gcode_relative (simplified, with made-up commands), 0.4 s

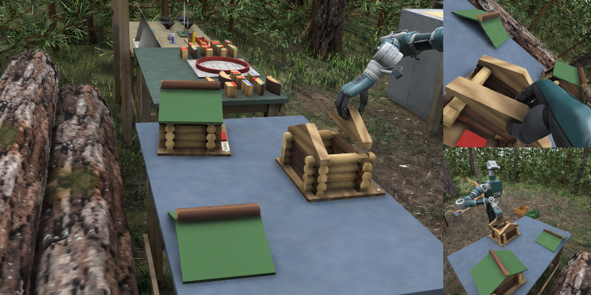R 432 -215 222, 1 -1 -100, 100 -2 1, 26, tips 15 25 124, 21 66 125, 4 66 126, -13 65 122, -28 64 110. Base. Camera 1256 1206 789, -24 -88 -41, -97 24 4

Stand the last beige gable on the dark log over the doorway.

G91 G1 X-0.4 Y7.8 Z-14.3 A0.0 B0.0 C0.0 S11.6
